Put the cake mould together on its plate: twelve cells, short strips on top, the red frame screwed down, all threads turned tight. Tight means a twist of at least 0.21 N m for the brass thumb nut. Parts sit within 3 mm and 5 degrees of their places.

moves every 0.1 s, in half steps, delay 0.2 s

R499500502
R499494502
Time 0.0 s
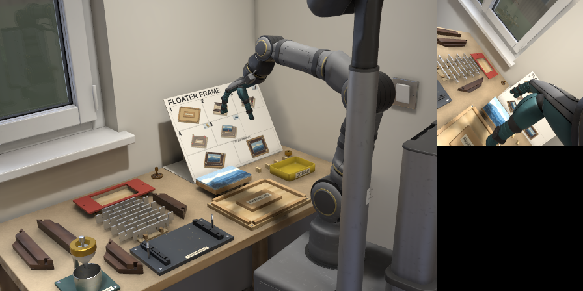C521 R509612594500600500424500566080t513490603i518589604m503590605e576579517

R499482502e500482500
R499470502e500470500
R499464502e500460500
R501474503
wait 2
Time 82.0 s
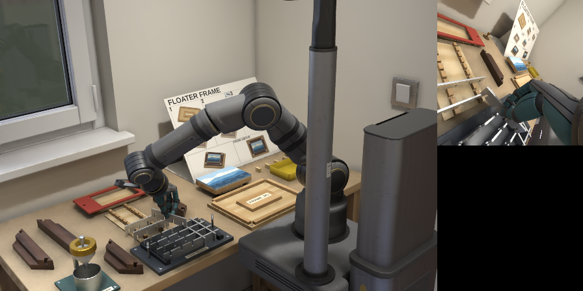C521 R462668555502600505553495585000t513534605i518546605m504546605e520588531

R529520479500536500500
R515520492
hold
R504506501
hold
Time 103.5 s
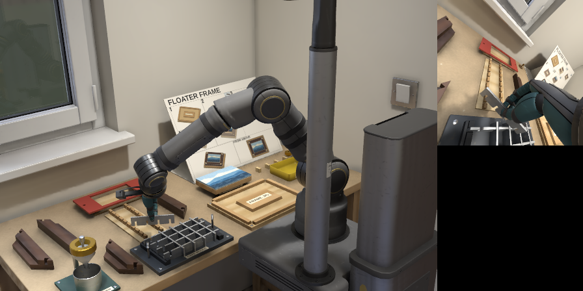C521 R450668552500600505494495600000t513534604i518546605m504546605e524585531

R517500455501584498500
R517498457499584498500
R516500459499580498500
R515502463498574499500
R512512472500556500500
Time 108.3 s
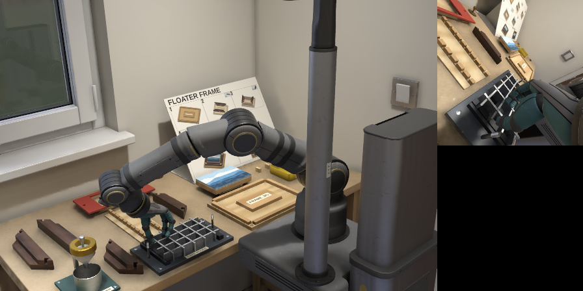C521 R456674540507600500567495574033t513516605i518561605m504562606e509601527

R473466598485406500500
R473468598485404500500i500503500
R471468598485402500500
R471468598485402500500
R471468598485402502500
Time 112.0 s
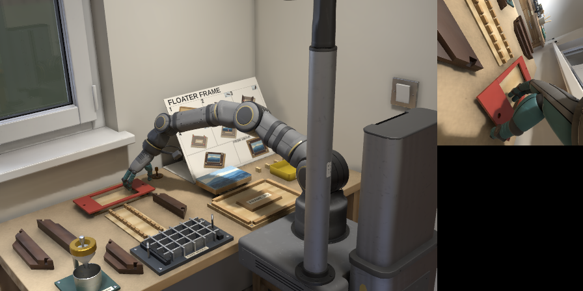C521 R429681631485594532422509438064t513501605i518578605m504577606e520617594

hold
hold
Rt500502500i500497500m500497500
Rt500504500i500495500m500495500
Rt500504500i500495500
Rt500504500i500495500m500495500
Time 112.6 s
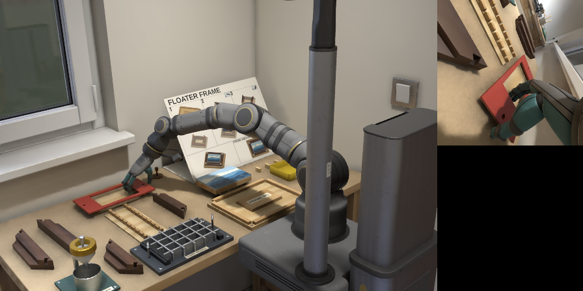C521 R429683631485594532422509438063t513501605i518577605m504577606e519618594

Rt500504500i500495500m500495500
Rt500504500i500495500m500495500
Rt500504500i500495500m500495500
Rt500504500i500495500m500500499
Rt500499500i500499500m500499500
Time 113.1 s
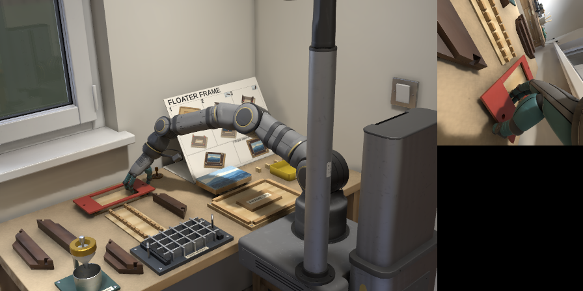C521 R429683631485594532422509438049t513507605i518569605m504569606e519618594

Rt500506500i500497500m500497500
Rt501513499i500493499m500495499
Rt501518498i499490499m500494499
hold
Rt501518497i499489498m500492498
hold
Ri500489498
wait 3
R502498499
R502496499
hold
R502496499
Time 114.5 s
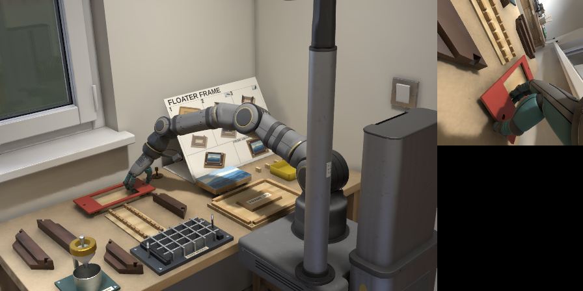C521 R429683631485594532422509438044t513509604i518565605m504567605e519618594

hold
hold
hold
R502486501
R502474501
R505458497
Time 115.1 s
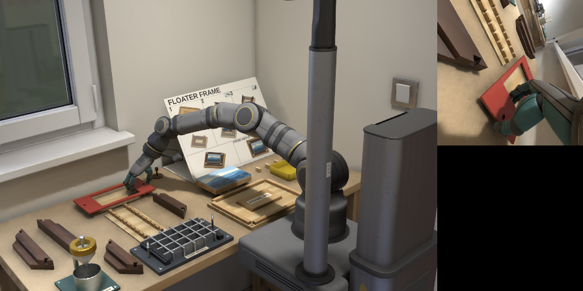C521 R429683630485594532422509438044t513509604i518565605m504567605e520617594

R509446492499500502500
R518436482497500503500
R525432472494500505500
R528438469494500507500
R525450472
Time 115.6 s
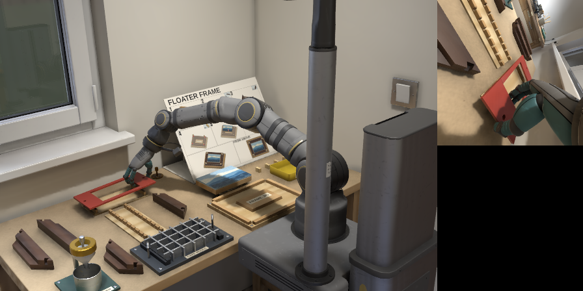C521 R430676630485593532422509438044t512509604i518565605m504567605e521613594

R518468482
hold
R505492497
hold
R502496501498500501500
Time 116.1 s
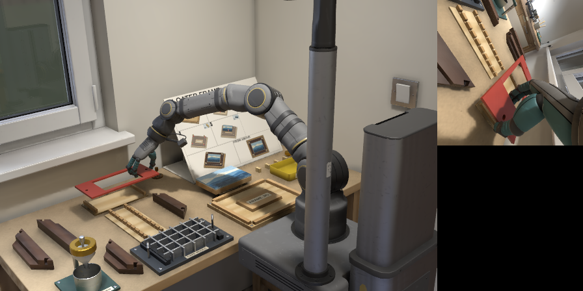C521 R434667625483594530422506438044t512509604i518565605m504567605e527604592

hold
hold
B499499500
B492494500
Rt503518498m500493499 B480485501
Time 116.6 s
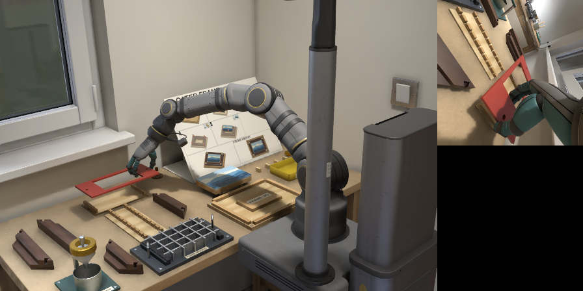C521 R434667625483594530422505438044t512509604i518565605m504567605e527604592

B468476502
B460470502
R504496499 B460469502
B466474502
B479484501
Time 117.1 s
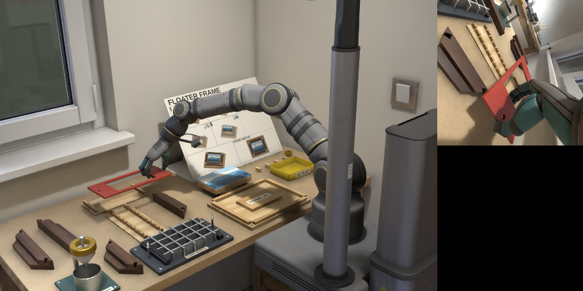C521 R447667621483594530422505437044t513509604i518565605m504567605e541604589

hold
hold
hold
hold
hold
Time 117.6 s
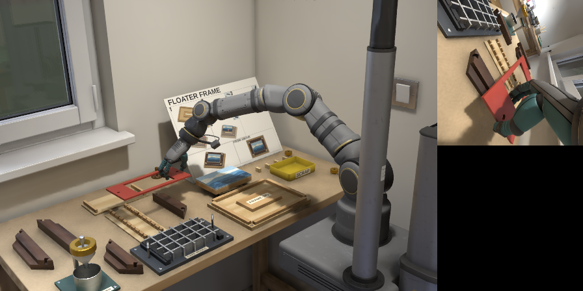C521 R458667618482594530422505437044t513509604i518565605m504567605e552604587

hold
hold
R508498488
R516498474
R529496446
R542496423499500504500
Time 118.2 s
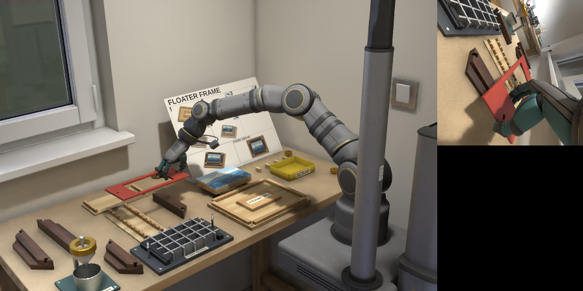C521 R458667618482594530422505437044t513509604i518565605m504567605e552604586

R553498401
R560500391
R563500385
R563500385498502501500
R563500385
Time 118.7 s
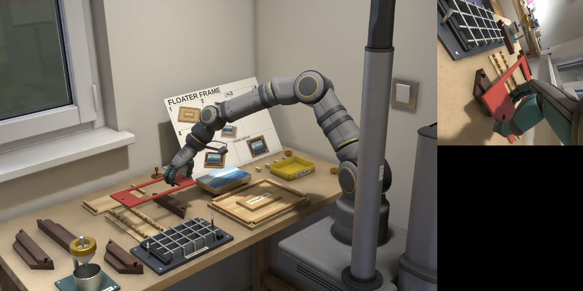C521 R465667604481594530422504437044t513509604i518565605m504567605e560593582

R562500385497502503500
R562500385
R561500387
R560500389499500502500
R556504396
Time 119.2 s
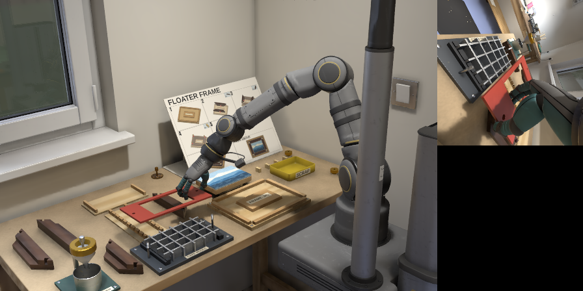C521 R477667582480593529422503438044t513509604i518565605m504567605e570582572

R545514419
R530522448498500501500
R516520475
hold
hold
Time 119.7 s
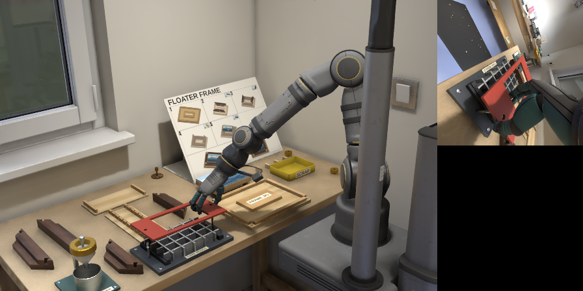C521 R486669563479593530421503438044t513509604i518565605m504567605e577576563

R500500500
hold
hold
R498502501501498502500
R498508501503498505500
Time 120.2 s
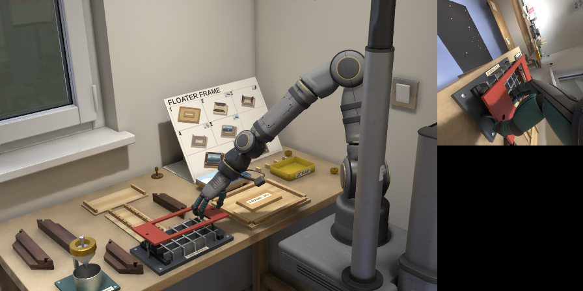C521 R487671562479593529421502438044t513509604i518565605m504567605e577577564

R498514501504498507500
R499516502502498507500
R499514502
R499512502499500504500
R500510500499500504500
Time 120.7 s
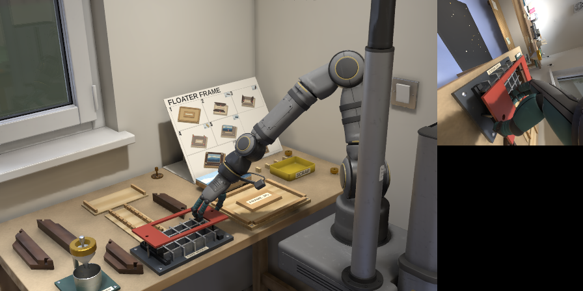C521 R487672562477592531422501437044t513509604i518565605m504567605e577578567

hold
R500504500
hold
hold
hold
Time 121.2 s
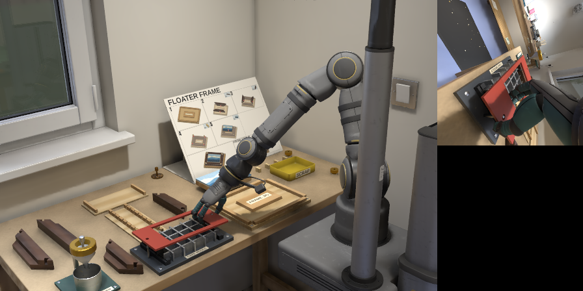C521 R487675562475592531422500437044t513509604i518565605m504567605e576579570

R501498502
R501498502498500501500
hold
hold
hold
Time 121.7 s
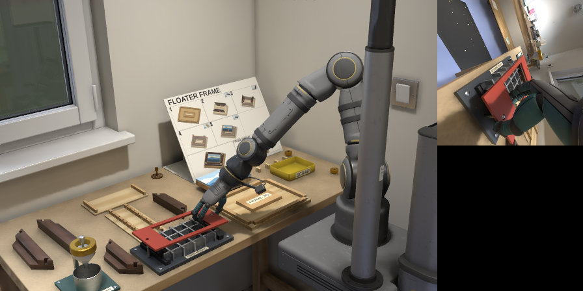C521 R487675562475592531422500437044t513509604i518565605m504567605e576580570

hold
hold
R499498502
hold
R498500501
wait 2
R499498502
hold
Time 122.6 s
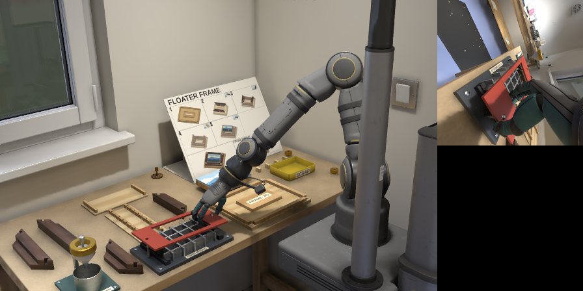C521 R486675562475592530422500437044t513509604i518565605m504567605e576580571

hold
R502496501502500501500
R502498499503500497500
R502502499506498493500
R502506499507498492500
R502510501506500493500
R502512501
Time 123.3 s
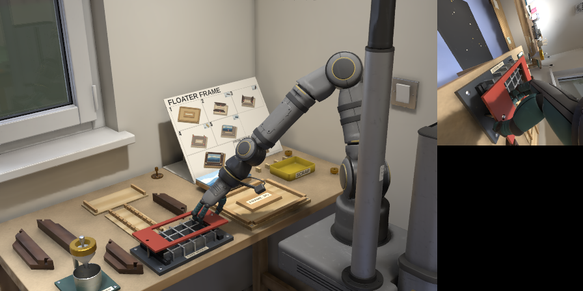C521 R487675562477592532422503437044t513509604i518565605m504567605e575579568

R499512502
R499512502498500501500
R501512502
hold
hold
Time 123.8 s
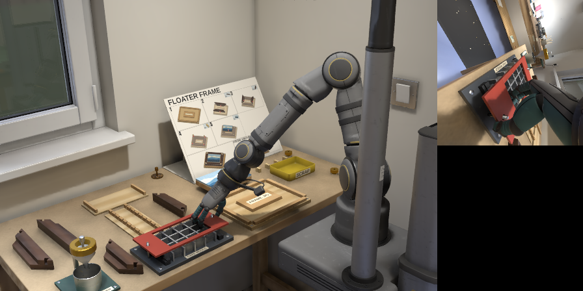C521 R487677562479592534422506437044t513509604i518565605m504567606e573578566

hold
R501504504t502513499i499492499m500494499
Rt501505500i500497500m500498500
Rt500499500i500501500m500501500
Rt500499500i500501500
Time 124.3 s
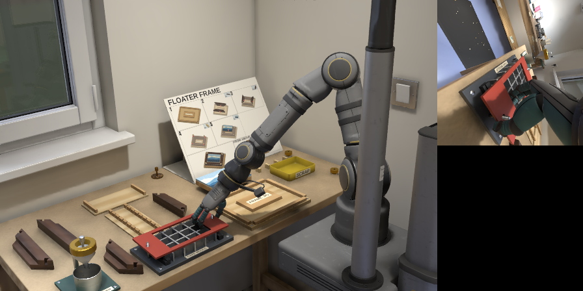C521 R487678562478592534423505437045t513509604i518566605m503567605e573579568

Rt500499500i500502500m500502501
Rt500498500i500502500m500503501
Rt500495500i500507500m500508501
Rt500495500i500507500m501510501
Rt500498500m501512501
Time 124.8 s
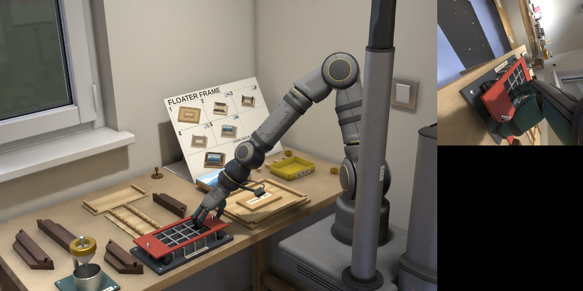C521 R487678562478592534423504437050t513505604i518569605m503568605e573579568

Rm501511501
Rm500510501
hold
Rm500507501
hold
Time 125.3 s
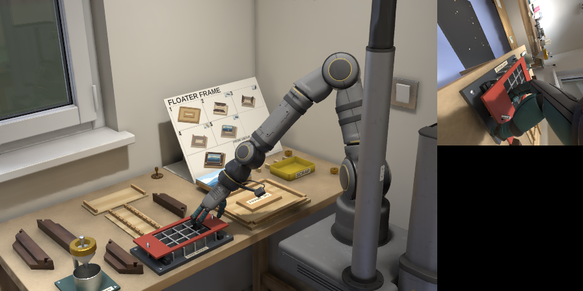C521 R487678562478592533423504437060t513502604i518575605m504576605e573579568

hold
Rm500503501
hold
Rm500501501
Rm500500501
Rm500498501
R501500502
R501488502m501497501
R504468507501502498500t500505500i500496500m500496500
R509438513501506498500t500511500i500490500m500491499
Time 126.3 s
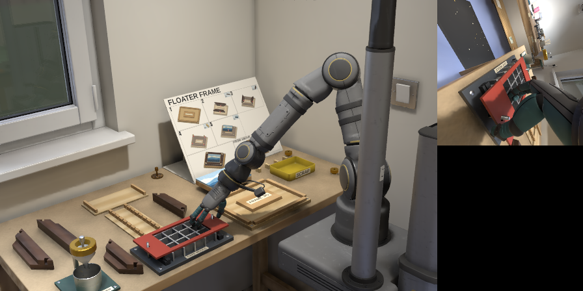C521 R487677562478592533423504437062t513503604i518575605m503580606e573579569

R521424521499512498500t500511500i500489500m500489499
R538434534497520497500t500505500i500495500m500489500
R553456547495528496500t500503500i500497500m500495500
R564472557493532494500t500499500m500501500
R582482577491544495500t500505500i500495500m500500499
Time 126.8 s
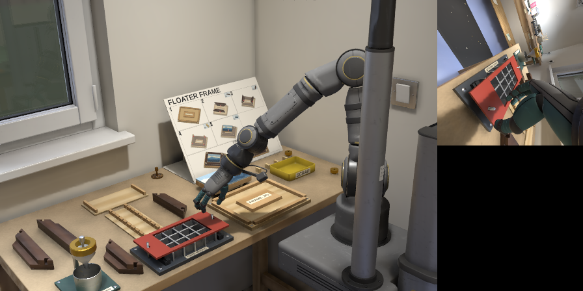C521 R490666565481592534419504442040t513513604i518565605m504566605e580575559

R600488597489554495500t500502500i500499500m500497500
R618492615487566496500t500505499i500497499m500497500
R628496624487570496500t499500500i500502500
R631498627485572495500
R633498627485572494500
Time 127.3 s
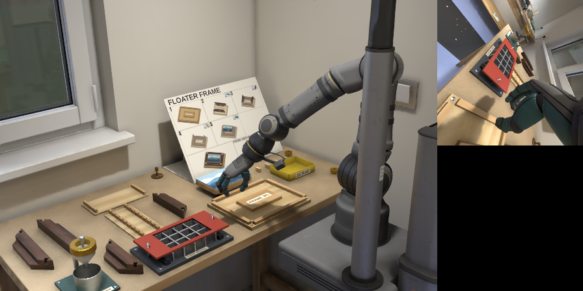C521 R507664581494595531405504470033t513517604i518561605m504564605e593574553

R633500627485574495500t500499500
R635500628485574495500
R634500630486574498500
R636500631485574500500
R636500630487574502500
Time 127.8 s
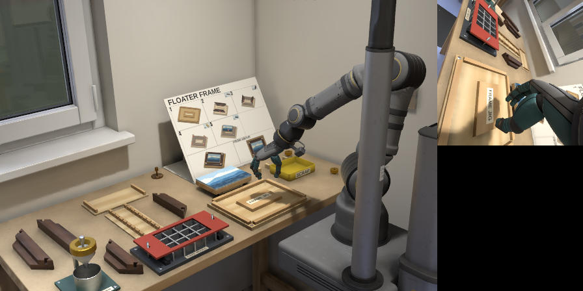C521 R533664604509597520402506516036t512515604i518564605m504564605e602575547

R639500629486574504500
R637498629488572507500
R635498628489572507500
R635498628489572507500
R637498629490572505500
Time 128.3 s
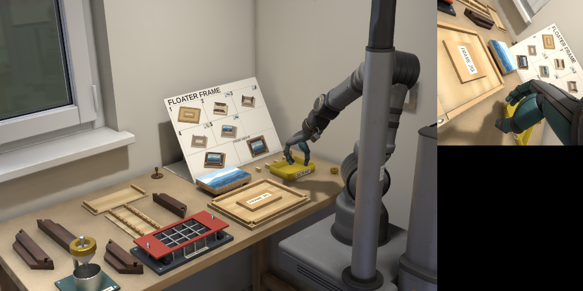C521 R559664627512599504420507559036t512515604i518564605m504564605e600574549

R632510623490568505500
R624528614490564505500
R602552593493552504500
R574572568495540503500
R546574541498524501500
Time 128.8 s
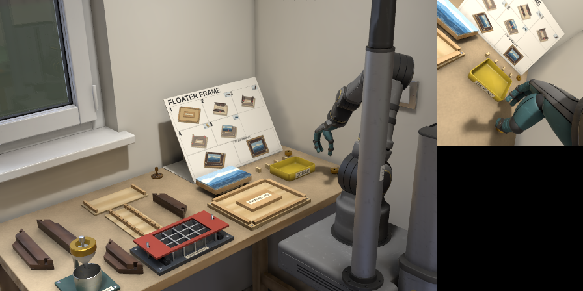C521 R583665650506600493453509588036t512515604i518564605m504564605e602578562

R525566522
R512546510
hold
hold
hold
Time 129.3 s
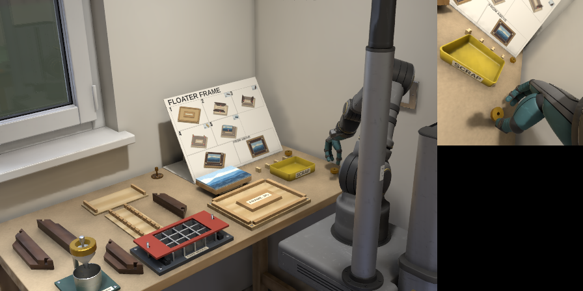C521 R591677656503599490465511593036t512515604i518564605m504564605e606584572

hold
R498508501
R498518501500502500500
R498528501
R500532500
R500530500
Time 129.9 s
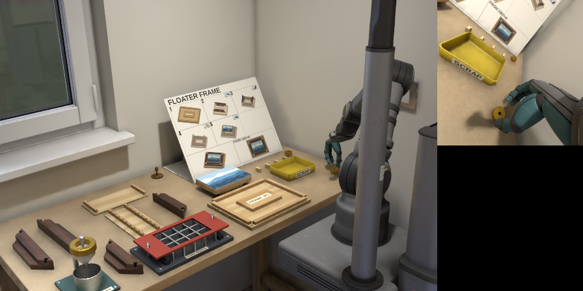C521 R590679656504599490465511593036t512515604i518564605m504564605e607585573

R500526500
R500518500
R500510500
hold
Rt500503500i500497500m500498500
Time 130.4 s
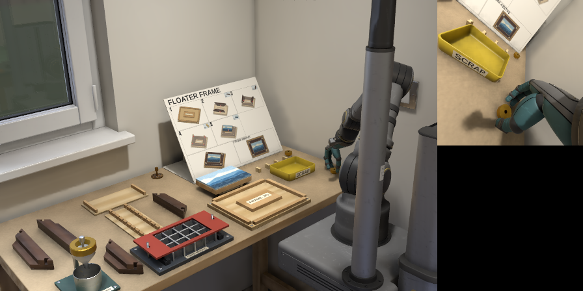C521 R590684656503599490466511593036t512515604i518564605m504564605e607587576

Rt500505500i500495500m500496500
Ri500495500m500496500
Rt500504500i500495500m500496500
Rt500504500i500495500m500496500
Rt500504500i500494500m500496500
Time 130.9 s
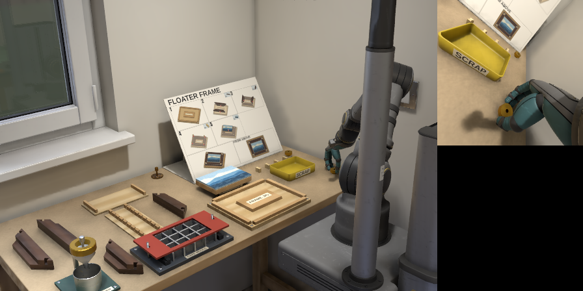C521 R591685656503599490466510593029t513519604i518559605m504561605e607587576

Rt500499500i500499500m500496500
Rm500496500
Rt500502499i500497499m500501500
Rt501510498i499493498m500500499
Rt501514497i499491498m500499499
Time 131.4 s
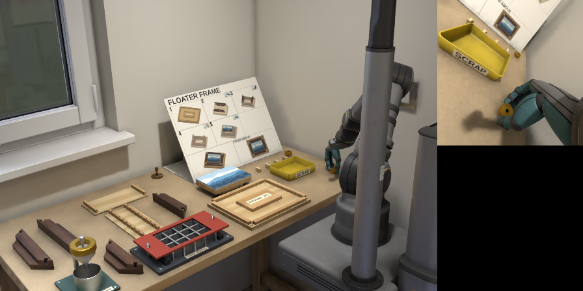C521 R591685656503599490466510593024t512519605i518556606m504556605e607587576

Rt501509498i499494498
Rt501509498i500493498m500497499
Rt501509498m500496499
hold
Rm500497499
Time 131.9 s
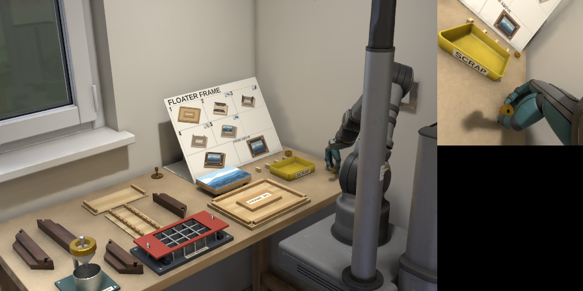C521 R591685656503599490466510593020t512522604i518554605m503556605e607587576

hold
hold
R500488500
R498472499501498498500
R493442496501492498500
R483416487500482500500e501474454
